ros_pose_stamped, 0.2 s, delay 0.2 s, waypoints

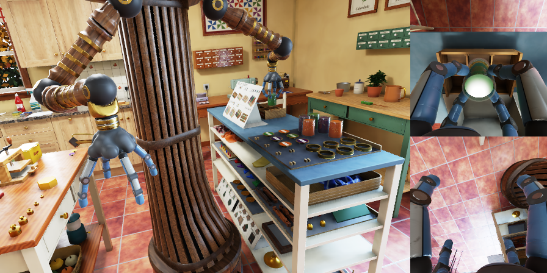R 376 -506 155, 0 0 -100, 0 100 0, 195, tips 0 -110 179, 109 0 179, 0 109 179, -109 0 179. L -12 907 149, 0 0 -100, 96 28 0, 61, tips 0 41 179, 40 0 178, 0 -40 178, -42 0 178. Base. Camera 1030 -733 505, -71 62 -33, 68 73 -9
right_pose: {position: {x: 0.3757, y: -0.5058, z: 0.1551}, orientation: {x: 0.000, y: -1.000, z: 0.000, w: 0.001}}
right_gripper: {position: 0.1954}
right_thumb: {thumb_x: 0.0000, thumb_y: -0.1096, thumb_z: 0.1789}
right_index: {index_x: 0.1094, index_y: 0.0000, index_z: 0.1790}
right_middle: {middle_x: 0.0000, middle_y: 0.1094, middle_z: 0.1790}
right_ring: {ring_x: -0.1094, ring_y: 0.0000, ring_z: 0.1790}
left_pose: {position: {x: -0.0119, y: 0.9073, z: 0.1493}, orientation: {x: -0.602, y: -0.799, z: 0.002, w: 0.000}}
left_gripper: {position: 0.0614}
left_thumb: {thumb_x: 0.0000, thumb_y: 0.0407, thumb_z: 0.1786}
left_index: {index_x: 0.0396, index_y: -0.0004, index_z: 0.1783}
left_middle: {middle_x: -0.0002, middle_y: -0.0403, middle_z: 0.1782}
left_ring: {ring_x: -0.0415, ring_y: 0.0001, ring_z: 0.1785}
base: {forward: 0.0000, left: 0.0000, turn_left: 0.000}

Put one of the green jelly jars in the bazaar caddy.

right_pose: {position: {x: 0.3757, y: -0.5063, z: 0.1549}, orientation: {x: 0.000, y: -1.000, z: -0.001, w: 0.001}}
left_pose: {position: {x: -0.0119, y: 0.9072, z: 0.1055}, orientation: {x: -0.603, y: -0.798, z: 0.001, w: 0.003}}
left_gripper: {position: 0.0464}
left_thumb: {thumb_x: 0.0000, thumb_y: 0.0201, thumb_z: 0.1699}
left_index: {index_x: 0.0118, index_y: 0.0006, index_z: 0.1654}
left_middle: {middle_x: -0.0001, middle_y: -0.0119, middle_z: 0.1647}
left_ring: {ring_x: -0.0134, ring_y: 0.0012, ring_z: 0.1655}
base: {forward: 0.0003, left: -0.0004, turn_left: -0.001}
